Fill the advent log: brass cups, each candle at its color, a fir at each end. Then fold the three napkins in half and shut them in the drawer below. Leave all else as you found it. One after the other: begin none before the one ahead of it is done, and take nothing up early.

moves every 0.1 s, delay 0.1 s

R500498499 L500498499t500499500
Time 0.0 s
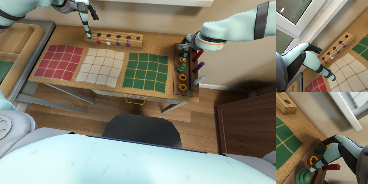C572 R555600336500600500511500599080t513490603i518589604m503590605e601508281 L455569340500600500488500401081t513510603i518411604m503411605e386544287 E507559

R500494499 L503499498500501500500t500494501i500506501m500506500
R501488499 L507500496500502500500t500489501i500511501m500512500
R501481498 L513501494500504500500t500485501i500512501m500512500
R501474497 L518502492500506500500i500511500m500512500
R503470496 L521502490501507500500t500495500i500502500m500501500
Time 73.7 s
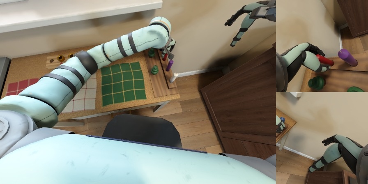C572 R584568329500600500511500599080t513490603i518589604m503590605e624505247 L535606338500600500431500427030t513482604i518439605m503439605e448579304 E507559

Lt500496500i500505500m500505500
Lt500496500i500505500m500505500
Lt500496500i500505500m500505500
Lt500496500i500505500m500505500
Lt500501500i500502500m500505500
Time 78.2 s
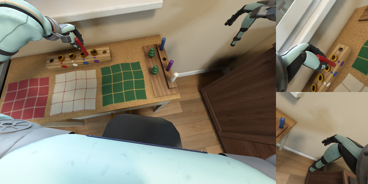C572 R584568329500600500511500599080t513490603i518589604m503590605e624505247 L431585334500600500492500400013t512475604i517449606m504450605e373556263 E507559

L456500498500493500500e492502473
L456500498500493500500e495506477
L456501499500493501500e497508480
L457502500500494501500e499510484
L463503502500496501500e500510490
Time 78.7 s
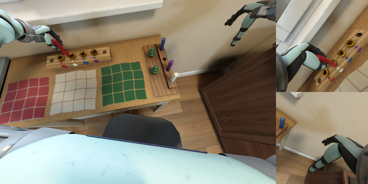C572 R584568329500600500511500599080t513490603i518589604m503590605e624505247 L406586334501600500505500400012t512475604i518450605m504451605e369557248 E507559

L471506505500497501500e501510496
L480507506e502509500
L487507505
L492506502t502487496i499511496m500504498
L496503500t502490497i499509496m500503498
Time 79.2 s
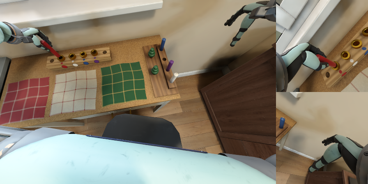C571 R584568329500600500511500599080t513490603i518589604m503590605e624505247 L391590337500600500510500400012t512475604i518450605m504451605e369562245 E507559

hold
Lm500502499
Lt502488497i499509497
hold
hold
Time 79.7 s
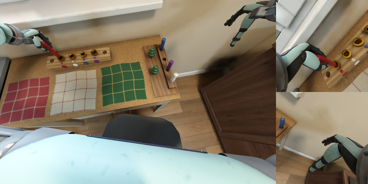C571 R584568329500600500511500599080t513490603i518589604m503590605e624505247 L390591337500600500510500400013t513476604i518450605m504451605e370563245 E507559

hold
L501498499
L502498499
hold
hold
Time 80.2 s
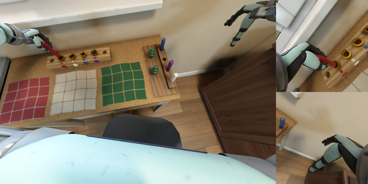C571 R584568329500600500511500599080t513490603i518589604m503590605e624505247 L391591337500600500510500400013t513475604i518450605m504451605e370563245 E507559

hold
L501499498
L501500498
L501502499
L501503499
L500504499
L500504499
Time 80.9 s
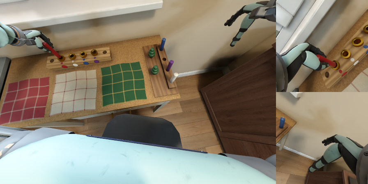C571 R584568329500600500511500599080t513490603i518589604m503590605e624505247 L391593337500600500510500401013t513475604i518450605m504451605e370564245 E507559

L500503499t503489497
L500503499
L501503499
L501503499
L500504498
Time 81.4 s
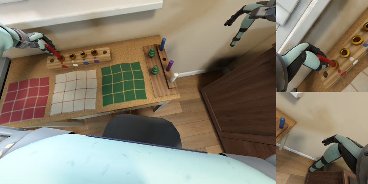C571 R584568329500600500511500599080t513490603i518589604m503590605e624505247 L391596337500600500510500401013t514476604i518450605m504451605e370565244 E507559

L500504498
L501503499
L501503499
L500504499
L500504499
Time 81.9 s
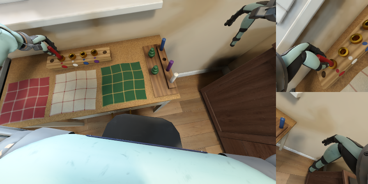C571 R584568329500600500511500599080t513490603i518589604m503590605e624505247 L391599337500600500510500400013t514476604i518450605m504451605e371567244 E507559

L500503499
L500503499
L501503499
L501501499
L500501499t501488497i499510496
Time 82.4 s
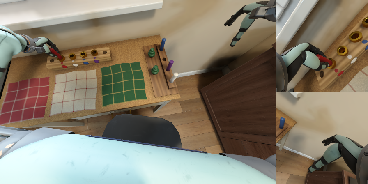C571 R584568329500600500511500599080t513490603i518589604m503590605e624505247 L391601337500600500510500401013t514476604i518450605m504451605e371569244 E507559

Lt502487496i499511496
L500499499t502485495i499512495m500503499
Lt502484495
L500499499
hold
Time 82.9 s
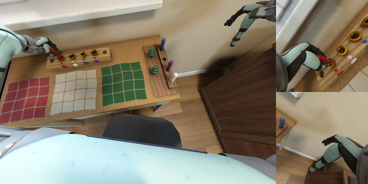C571 R584569329500600500511500599080t513490603i518589604m503590605e624505248 L391601337500600500510500401012t513475604i519450605m503451605e371569244 E507559

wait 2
Lt503485496
Lt501493498i499506498m500501499
Lt500501500i500499500m500499500
hold
Lt500501500i500498500m500498500
Lt500502500i500498500m500498500
Lt500503500i500497500m500496500
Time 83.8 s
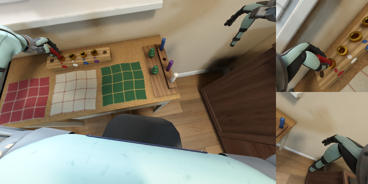C571 R584569329500600500511500599080t513490603i518589604m503590605e624505247 L391601337500600500510500401016t513477604i519448605m503449605e371569244 E507559

Lt500509500i500490500m500488500
Lt500509500i500489500m500487500
Lt500506500i499491500
Li499495500
hold
